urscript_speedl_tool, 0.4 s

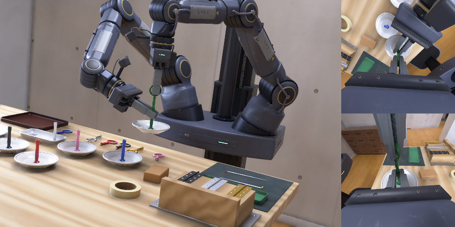R -17 288 1315, 87 38 -31, -33 -1 -94, 9. L -16 219 1316, 0 100 -1, -11 1 99, 4. Camera 1223, 3 21 98, 99 -12 0

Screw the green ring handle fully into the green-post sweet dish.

speedl(in_tool([0.000, 0.000, 0.000, 0.00, 0.00, 0.00]), a=5) # right
rq_move(255) # right
speedl(in_tool([0.001, 0.001, -0.002, 0.02, 0.01, 2.07]), a=5) # left
rq_move(255) # left
